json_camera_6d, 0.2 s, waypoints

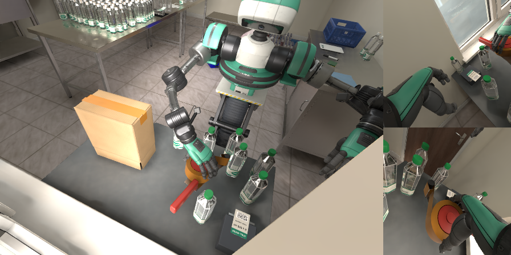R 33 142 694, -9 70 71, 84 43 -32, 96, tips 1 -11 121, 22 108 122, 3 107 123, -14 103 120, -31 91 108. L 410 117 548, -23 71 66, 59 -44 68, 57, tips 15 -11 125, 24 -83 125, 6 -83 125, -10 -40 66, -21 -39 60. Base. Camera 792, 8 -69 -72
{"right": {"position": [0.033, 0.142, 0.694], "rotation": [0.529, -0.568, 0.630, 0.844, 0.433, -0.317], "gripper": 0.096, "thumb": [0.001, -0.011, 0.121], "index": [0.022, 0.108, 0.122], "middle": [0.003, 0.107, 0.123], "ring": [-0.014, 0.103, 0.120], "little": [-0.031, 0.091, 0.108]}, "left": {"position": [0.410, 0.117, 0.548], "rotation": [-0.772, -0.550, 0.318, 0.590, -0.437, 0.678], "gripper": 0.057, "thumb": [0.015, -0.011, 0.125], "index": [0.024, -0.083, 0.125], "middle": [0.006, -0.083, 0.125], "ring": [-0.010, -0.040, 0.066], "little": [-0.021, -0.039, 0.060]}, "base": [0.000, 0.000, 0.000]}

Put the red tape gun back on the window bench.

{"right": {"position": [0.032, 0.145, 0.698], "rotation": [0.528, -0.566, 0.633, 0.844, 0.432, -0.318], "gripper": 0.089, "thumb": [-0.003, 0.022, 0.123], "index": [0.020, 0.098, 0.124], "middle": [0.003, 0.094, 0.123], "ring": [-0.012, 0.087, 0.122], "little": [-0.026, 0.080, 0.110]}, "left": {"position": [0.410, 0.117, 0.548], "rotation": [-0.772, -0.550, 0.318, 0.590, -0.437, 0.679], "gripper": 0.057, "thumb": [0.015, -0.011, 0.124], "index": [0.024, -0.083, 0.125], "middle": [0.006, -0.083, 0.125], "ring": [-0.010, -0.040, 0.066], "little": [-0.021, -0.039, 0.060]}, "base": [0.000, 0.000, 0.000]}
